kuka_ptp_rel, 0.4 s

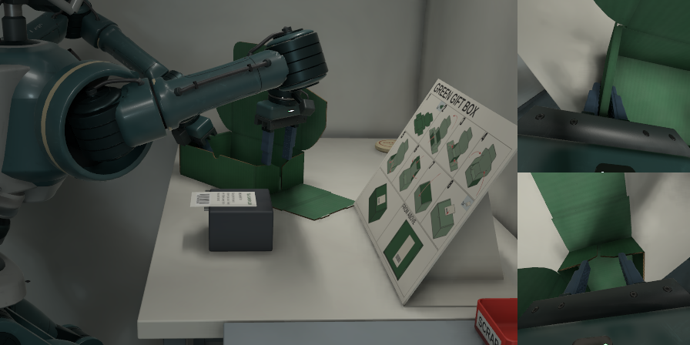R joints 110 30 -112 85 -67 77 -42, 516 -134 83, -1 10 -99, -100 -1 0, 53. L joints 113 24 -125 108 -110 58 -89, 517 99 26, 49 3 -87, 1 -100 -2, 16. Torso joints 248. Base. Camera -474 -1098 487, 66 68 -30, 72 -69 2

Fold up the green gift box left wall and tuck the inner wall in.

R: GRIP(50.9)
L: PTP_REL {A1 -0.05, A2 -0.18, A3 0.10, A4 -0.32, A5 0.42, A6 0.05, A7 -0.26}
L: GRIP(0.0)
